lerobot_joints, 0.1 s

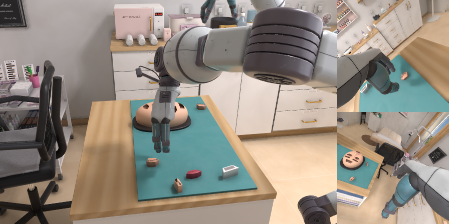R joints 36 81 49 112 88 -103 15, 515 -587 1157, 0 0 -100, 100 0 0, 119, tips 21 -14 152, 30 130 154, 6 130 155. L joints 147 15 -116 90 97 -105 156, 764 46 889, 0 0 -100, -3 -100 0, 41, tips 22 -26 153, 30 -87 155, 6 -88 155. Torso joints 283. Base. Camera 733 820 1371, 1 -90 -44, -100 -1 0
{"right_j1.pos": 36.2, "right_j2.pos": 81.2, "right_j3.pos": 48.8, "right_j4.pos": 111.8, "right_j5.pos": 87.7, "right_j6.pos": -103.5, "right_j7.pos": 15.5, "right_grip.pos": 100, "right_thumb_x.pos": 21.3, "right_thumb_y.pos": -13.5, "right_thumb_z.pos": 151.9, "right_index_x.pos": 30.0, "right_index_y.pos": 129.5, "right_index_z.pos": 153.6, "right_middle_x.pos": 5.7, "right_middle_y.pos": 130.2, "right_middle_z.pos": 154.5, "left_j1.pos": 147.0, "left_j2.pos": 15.1, "left_j3.pos": -116.1, "left_j4.pos": 90.1, "left_j5.pos": 96.6, "left_j6.pos": -104.7, "left_j7.pos": 155.7, "left_grip.pos": 34, "left_thumb_x.pos": 21.7, "left_thumb_y.pos": -26.0, "left_thumb_z.pos": 153.3, "left_index_x.pos": 29.6, "left_index_y.pos": -86.9, "left_index_z.pos": 154.9, "left_middle_x.pos": 6.0, "left_middle_y.pos": -87.7, "left_middle_z.pos": 154.5, "t1.pos": 283.1, "forward.pos": 0.0, "left.pos": 0.0, "turn_left.pos": 0.0}

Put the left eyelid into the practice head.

{"right_j1.pos": 36.2, "right_j2.pos": 81.0, "right_j3.pos": 48.9, "right_j4.pos": 111.9, "right_j5.pos": 87.6, "right_j6.pos": -103.6, "right_j7.pos": 15.4, "right_grip.pos": 100, "right_thumb_x.pos": 21.2, "right_thumb_y.pos": -13.5, "right_thumb_z.pos": 151.9, "right_index_x.pos": 30.0, "right_index_y.pos": 129.5, "right_index_z.pos": 153.6, "right_middle_x.pos": 5.7, "right_middle_y.pos": 130.2, "right_middle_z.pos": 154.5, "left_j1.pos": 146.2, "left_j2.pos": 13.6, "left_j3.pos": -118.6, "left_j4.pos": 86.4, "left_j5.pos": 99.8, "left_j6.pos": -103.9, "left_j7.pos": 159.5, "left_grip.pos": 31, "left_thumb_x.pos": 21.3, "left_thumb_y.pos": -28.0, "left_thumb_z.pos": 152.8, "left_index_x.pos": 29.6, "left_index_y.pos": -85.2, "left_index_z.pos": 154.8, "left_middle_x.pos": 6.0, "left_middle_y.pos": -85.3, "left_middle_z.pos": 154.0, "t1.pos": 284.0, "forward.pos": 0.0, "left.pos": 0.1, "turn_left.pos": 0.0}
